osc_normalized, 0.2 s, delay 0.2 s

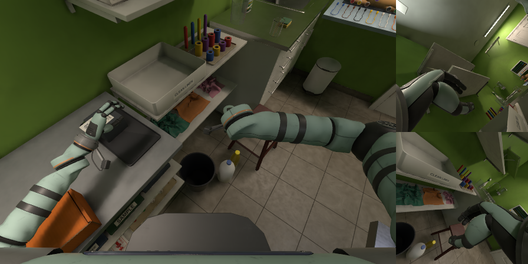R 453 -99 1031, 14 -1 -99, 99 -9 14, 36, tips 13 15 105, 18 63 105, 3 64 105. L 451 253 1092, 81 -47 -34, -30 17 -94, 30, tips 13 -18 104, 18 -61 105, 4 -61 105. Base. Head 0 54. Camera 70 0 1527, 57 0 -82, 0 -100 0

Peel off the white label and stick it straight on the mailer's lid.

[0.000, 0.000, 0.000, 0.000, 0.000, 0.000, 0.10, 0.000, 0.000, 0.000, 0.000, 0.000, 0.000, 0.000, 0.000, 0.000, -0.082, 0.253, -0.052, 0.024, 0.038, -0.009, 0.26, 0.000, 0.000, 0.000, 0.000, 0.000, 0.000, 0.000, 0.000, 0.000, 0.000, 0.000, 0.000, 0.000, 0.000]
